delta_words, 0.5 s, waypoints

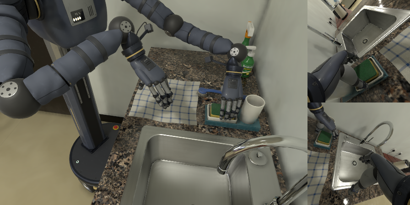R 2 451 502, 0 100 0, 80 0 -60, 96, tips 15 -12 123, 21 106 124, 4 106 125, -13 107 122, -28 104 102. L 285 605 588, 4 100 1, 23 -2 97, 88, tips 15 5 125, 21 -98 126, 4 -98 125, -12 -98 121, -28 -98 106. Base. Camera 1589, 0 70 72, 100 0 0

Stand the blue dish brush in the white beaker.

R left 1 L up 30 away 80 tipaway 0 close 35t500483499i500518499m500517500r500517500l500515503 B500500500
